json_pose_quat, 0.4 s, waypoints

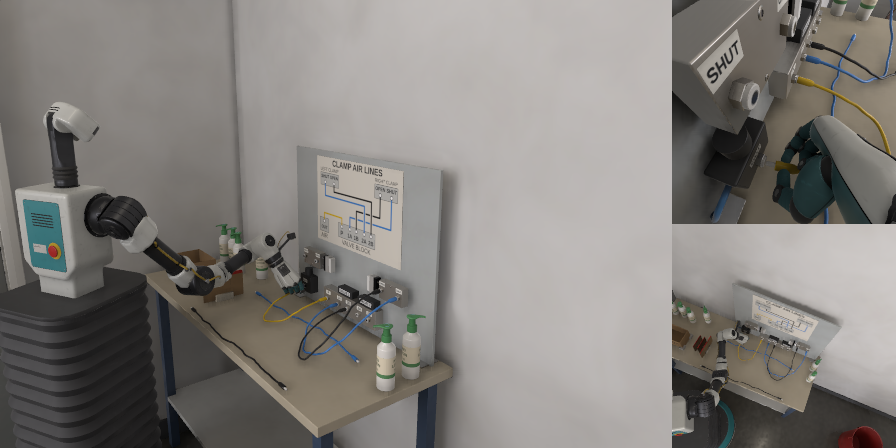R 579 -434 57, 53 -4 -85, -49 -83 -26, 1, tips 16 34 107, 19 55 108, 7 46 63, -10 43 56, -22 42 51. Base. Camera -1092 -1308 809, 89 38 -26, 40 -92 0
{"arm": {"position": [0.579, -0.434, 0.057], "rotation": [0.059, -0.919, 0.284, -0.268], "gripper": 0.001, "thumb": [0.016, 0.034, 0.107], "index": [0.019, 0.055, 0.108], "middle": [0.007, 0.046, 0.063], "ring": [-0.010, 0.043, 0.056], "little": [-0.022, 0.042, 0.051]}, "base": [0.000, 0.000, 0.000]}

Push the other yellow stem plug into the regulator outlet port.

{"arm": {"position": [0.582, -0.436, 0.059], "rotation": [0.060, -0.919, 0.284, -0.266], "gripper": 0.000, "thumb": [0.016, 0.042, 0.102], "index": [0.021, 0.046, 0.103], "ring": [-0.010, 0.044, 0.055], "little": [-0.021, 0.042, 0.051]}}
